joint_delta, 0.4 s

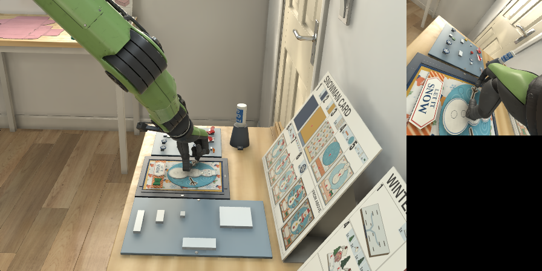R joints -30 46 77 -26 58, 264 -554 9, -7 -18 -98, 86 -51 3, 20, tips 16 22 106, 17 70 108, 7 44 67, -10 41 60. Torso joints 854. Base. Camera -818 -428 645, 89 -12 -45, -12 -99 2

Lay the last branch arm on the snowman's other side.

R501499500499499503t500497500i500502500m500500499r500500500 B500500500
